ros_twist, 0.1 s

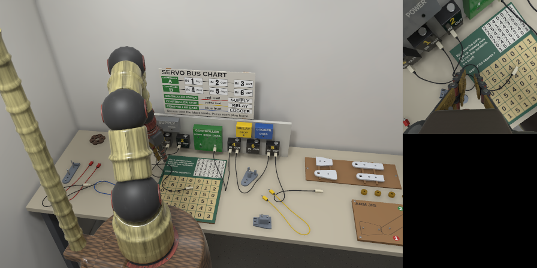R 618 201 104, 18 -10 -98, -51 -86 -1, 21. Base. Camera -543 -373 1264, 74 24 -63, 27 -96 -5

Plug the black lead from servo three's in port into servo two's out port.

twist: {linear: {x: -0.093, y: -0.141, z: 0.003}, angular: {x: 0.01, y: 0.04, z: -0.72}}
gripper: {position: 0.021}
cmd_vel: {linear: {x: 0.000, y: 0.000}, angular: {z: 0.00}}
